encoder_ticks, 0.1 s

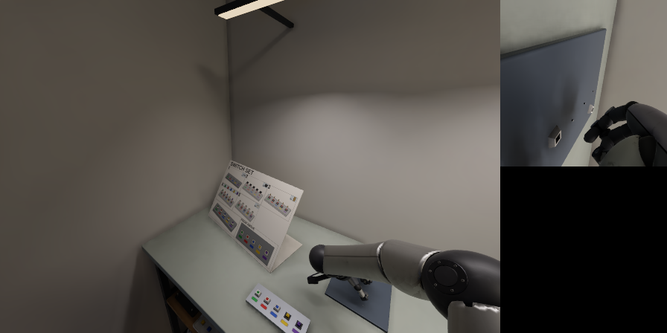R joints 124 20 21 89 -98 -77 74, 532 -313 32, -40 -62 -68, 84 -54 0, 21, tips 14 16 91, 14 63 91, 5 37 63, -8 34 56. Torso joints 711. Base. Camera 144 6 563, 93 7 -36, 7 -100 0
3454,2275,2289,3056,929,1169,2885,21,14,16,91,14,63,91,5,37,63,-8,34,56,711,0,0,2048

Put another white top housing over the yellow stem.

3509,2355,2303,3115,908,1243,2930,22,14,15,91,13,63,91,5,36,63,-8,34,56,709,0,0,2048
